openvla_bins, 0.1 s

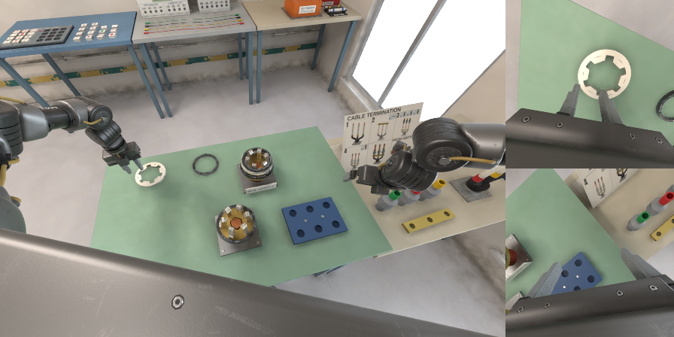R 358 43 646, 9 18 98, 97 18 -13, 110. L -478 1 825, 0 58 82, 93 -31 21, 36. Base. Camera 757, 0 -57 -82

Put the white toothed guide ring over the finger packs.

128 128 128 128 128 128 255 125 133 134 129 128 126 83 128 128 128
